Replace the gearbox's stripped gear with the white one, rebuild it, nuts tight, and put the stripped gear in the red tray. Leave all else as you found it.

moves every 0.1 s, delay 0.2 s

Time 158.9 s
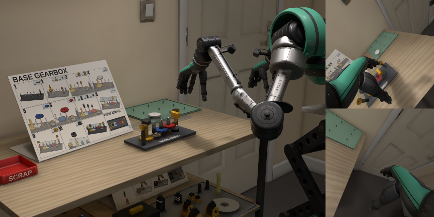C516 R604615722500600500459500591096t515488623i521606624m504606625r487607622l472604602e695591711 L531601644500600500542500409096t515512623i521394624m504394625r487393622l472396602e574601564

hold
R496495502t500506501i500494501m500494500r500494500l500496502 L494499499
R489489506t500511501i500489501m500488500r500488500l500491504 L484499497
R481481511t500511501i500488501m500488500r500488500 L477500495
R474475516t500512500i500488500m500488500r500488500 L476500495
R474475515t500512500i500489500m500488500r500488500l501495503e474480507 L483500496
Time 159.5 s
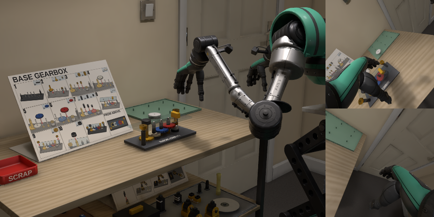C516 R599609725501600500459500591080t515499624i521594626m504595625r488595622l472596606e691589712 L524601643501600500542500409096t515512623i521394624m504394625r487393622l472396602e572600564

R480480512t500512500i500489500m500488500r500488500l501491503e482477509 L492499498
R489487507t500512500i500489500m500488500r500489500l501487503e491482507
R496494503i500497500m500499500r500495500e497491503
Rt502526496i500488499m500494499r500496500l500493500 L501500500
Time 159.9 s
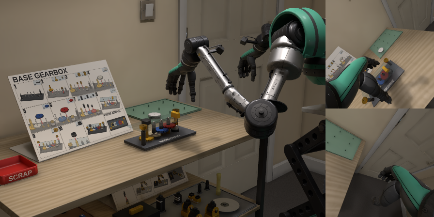C516 R591602729501600500459500591052t515513624i521580626m504580625r488580622l473585609e682581715 L521601643501600500542500409096t515512623i521394624m504394625r487393622l472396602e570600565

Rt500501500i500498500m500497500l500498500
R500500500t500509498i500492499m500494499l500498500
Rt499489501i500503500m500499500 B500502502
B499508508
